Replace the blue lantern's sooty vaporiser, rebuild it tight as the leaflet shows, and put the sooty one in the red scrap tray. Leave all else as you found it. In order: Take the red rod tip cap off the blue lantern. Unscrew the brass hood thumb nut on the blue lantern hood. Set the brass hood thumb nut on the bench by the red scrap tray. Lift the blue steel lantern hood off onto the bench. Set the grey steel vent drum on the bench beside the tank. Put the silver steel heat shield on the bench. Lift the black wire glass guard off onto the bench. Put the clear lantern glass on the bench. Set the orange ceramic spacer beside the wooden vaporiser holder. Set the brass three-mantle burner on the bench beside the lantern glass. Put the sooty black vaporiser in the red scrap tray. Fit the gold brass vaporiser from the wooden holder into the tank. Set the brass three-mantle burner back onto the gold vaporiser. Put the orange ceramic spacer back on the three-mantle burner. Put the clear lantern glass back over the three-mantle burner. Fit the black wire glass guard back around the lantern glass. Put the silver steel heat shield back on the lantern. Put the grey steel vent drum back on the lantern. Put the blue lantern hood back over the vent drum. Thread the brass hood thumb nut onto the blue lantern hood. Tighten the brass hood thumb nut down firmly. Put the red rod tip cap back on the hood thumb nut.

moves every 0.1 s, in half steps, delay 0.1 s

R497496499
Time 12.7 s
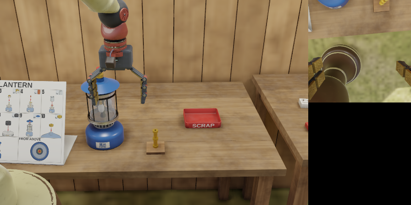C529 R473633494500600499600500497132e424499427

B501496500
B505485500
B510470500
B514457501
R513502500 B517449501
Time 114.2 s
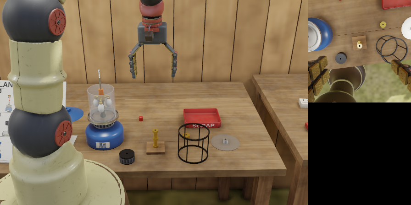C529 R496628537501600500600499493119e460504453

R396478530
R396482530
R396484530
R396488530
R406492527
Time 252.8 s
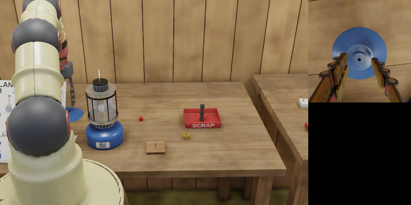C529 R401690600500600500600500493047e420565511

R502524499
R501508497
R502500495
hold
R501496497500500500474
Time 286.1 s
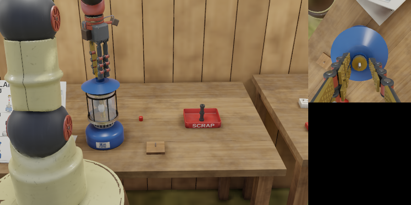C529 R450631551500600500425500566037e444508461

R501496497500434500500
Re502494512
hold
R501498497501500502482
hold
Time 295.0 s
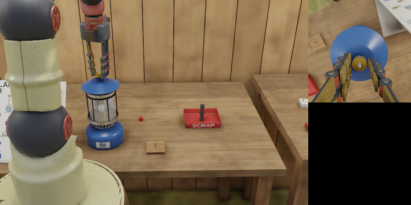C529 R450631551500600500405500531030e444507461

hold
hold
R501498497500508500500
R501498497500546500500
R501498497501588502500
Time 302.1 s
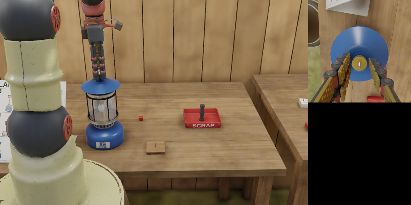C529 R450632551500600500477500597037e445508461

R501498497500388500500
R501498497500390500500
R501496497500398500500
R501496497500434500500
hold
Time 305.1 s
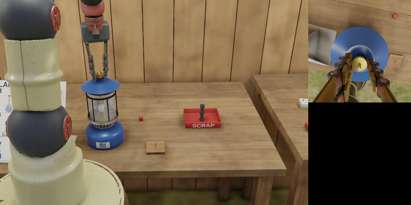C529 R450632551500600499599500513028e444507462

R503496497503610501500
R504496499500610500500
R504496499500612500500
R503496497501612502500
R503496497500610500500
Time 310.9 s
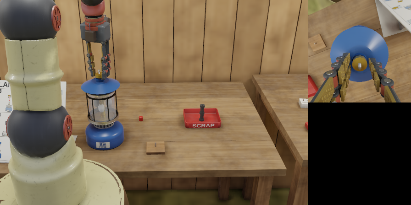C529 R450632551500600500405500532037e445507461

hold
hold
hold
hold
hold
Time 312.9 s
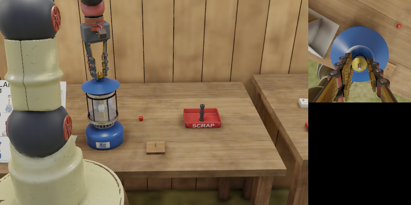C529 R450632551500600500592500538028e444507461

R504496499500608500500
R502496499500610500500
R501496497502610499500
R503496497502610499500
R503496497501610502500
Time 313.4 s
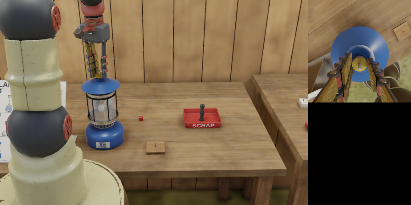C529 R450632551501600500582499443029e444507461

R503496497501602502500
R503496497500566500500
hold
hold
R504496499502502499500
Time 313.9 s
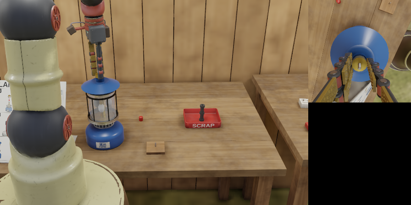C529 R450632551500600499537499407028e444507461

hold
hold
R504496499500528500500
R503496497500554500500
R501496497500542500500
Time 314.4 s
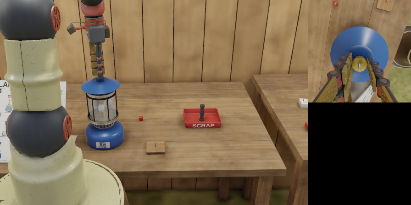C529 R450632551500600499524499403028e444507461

hold
hold
hold
R503496497500502500517
hold
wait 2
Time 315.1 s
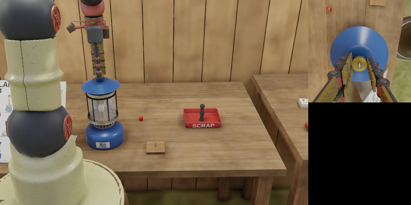C529 R450632551500600499511499401029e444507461

hold
hold
R502488499
R502470499
R508448504
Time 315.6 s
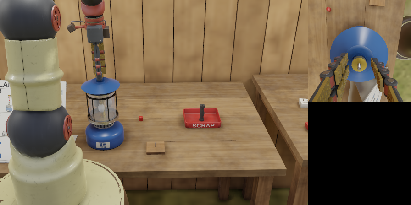C529 R450631551500600499511499401045e444507461

R518434515
R535446534501492502488
R555478555500476500500
R568508567500466500500
R569526571500462500500
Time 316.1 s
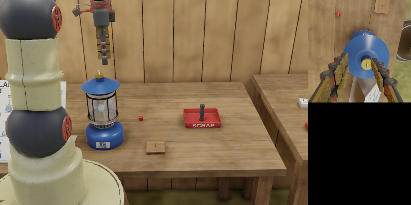C529 R457619558500600500519500402045e447507463

R565536564502462499500
R560546555502462499500
R553558549502464499500
R547570545504464499500
R539580539503462497500
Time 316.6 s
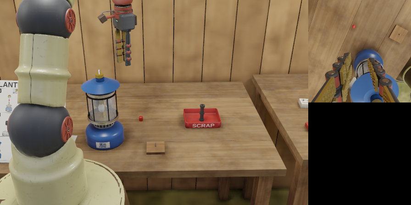C529 R473631575499600499551499414033e455520481

R533586533501462497500
R526590527502462499500
R520594521504462499500
R515594514504462499500
R512596509502462499500
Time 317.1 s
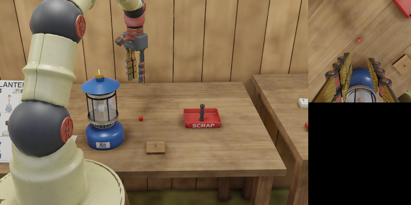C529 R482655585500600499577499437033e461535494

R509596507502464499500
R506598504502464499500
R503590503502462499500
R499580498502462499500
R499560498502462499500
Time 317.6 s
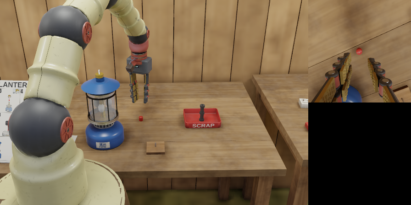C529 R484680587500600499594500466033e464551503

R499540496502462499500
R499518498502472499500
R499504498502486499500
hold
hold
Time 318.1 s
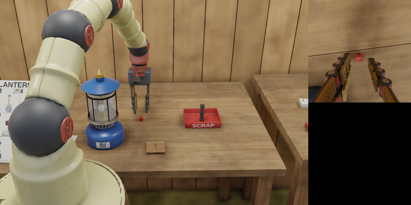C529 R484691587500600500600500493033e465557505

hold
hold
hold
R497496497
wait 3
R499510498
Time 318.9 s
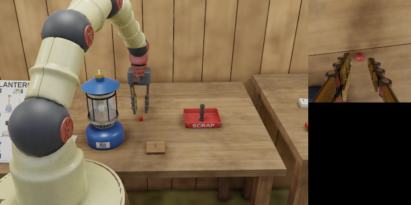C529 R484691587500600500600500493033e464557505

R499526498
R499536496
R499536498
R499528498
R499516498
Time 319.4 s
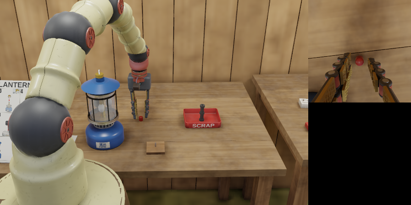C529 R484698587500600500600500493033e465562507

R499504496
hold
R499496498
R499498498500500500476
hold
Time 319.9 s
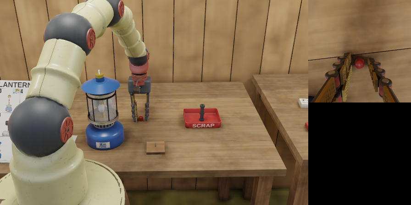C529 R484700587500600500600500493033e465563508

R499496498
hold
hold
hold
hold
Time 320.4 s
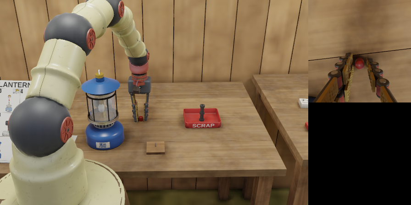C529 R484701587500600500600500493023e465563508

hold
hold
hold
hold
hold
R499476498
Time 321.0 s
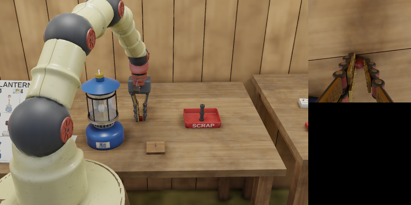C529 R484701587500600500600500493016e465564508

R499450498
R499418496
R497402492
R496390495
R493390492
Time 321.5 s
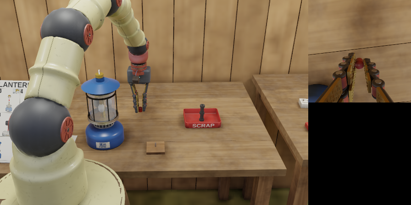C529 R484686587500600501600500493016e464553504

R490390489
R487390488
R483390483
R479392478
R473394471
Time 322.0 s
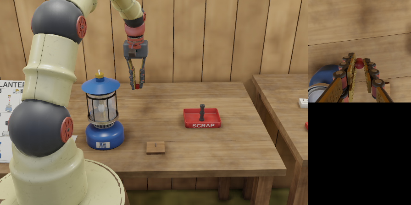C529 R481658584500600500600500493016e461536494

R469396466
R463402460
R456410452
R447422444
R440432436
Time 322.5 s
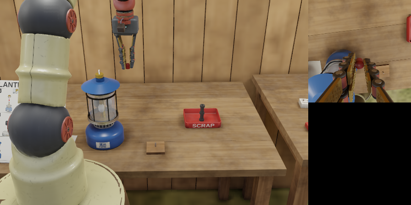C529 R472632575501600501600500493016e454519479

R435448429
R432462426
R435478429
R445490439
R462504458
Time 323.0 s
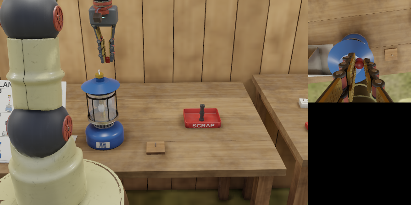C529 R456620557501600501600499493016e446506461

R479510476
R492508488
hold
hold
hold
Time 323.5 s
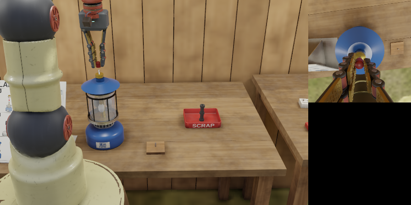C529 R450622551500600500600500493016e444505457

Re501494510
hold
hold
R504506499
R503512497
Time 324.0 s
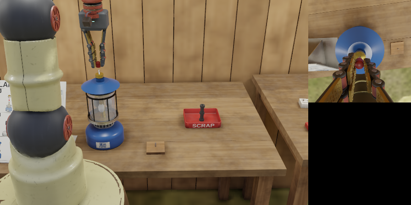C529 R450622551500600500600500493016e444504457

R501512497
R501506497
R501504497
R501504497
hold
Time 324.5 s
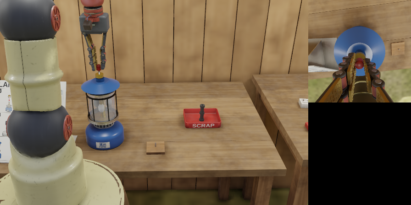C529 R450625551500600500600500493016e444505459

hold
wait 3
R503496497
hold
R503498497
hold
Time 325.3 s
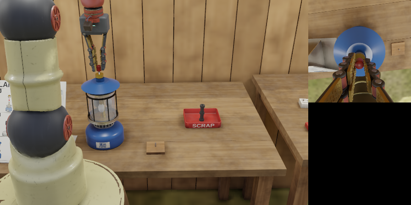C529 R450625551500600500600500493016e444505459

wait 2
R503500497
R503506497
R501510497
R502510499
R504510499
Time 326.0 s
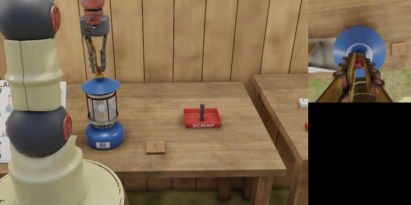C529 R450627551500600500600500493016e444505459

R504512499
hold
hold
R504508499
R504502499
